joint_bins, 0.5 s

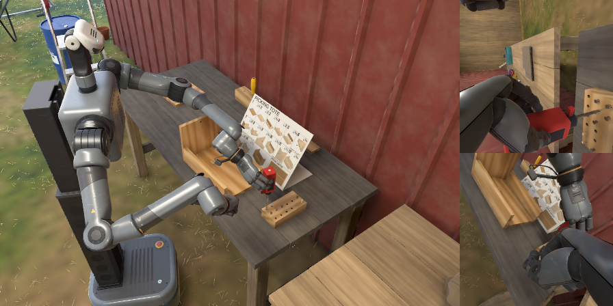R joints -3 53 9 116 81 -80 -38, 479 -354 1002, 0 -1 -100, 57 82 0, 0, tips 38 63 102, 25 42 64, 6 40 65, -13 37 60. L joints 72 12 -68 60 -142 35 155, 657 -202 1004, 76 9 -65, -9 100 4, 33, tips 18 -22 123, 26 -71 125, 6 -73 124, -15 -71 121. Torso joints 748. Base. Camera 381 -1204 2048, 11 75 -66, 99 -15 -1

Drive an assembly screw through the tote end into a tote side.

128 128 128 128 128 128 128 0 128 128 128 128 128 128 128 128 128 128 128 128 128 128 128 128 127 128 129 48 128 128 128 128 128 128 128 128 128 128 128 128 128 128 128 128
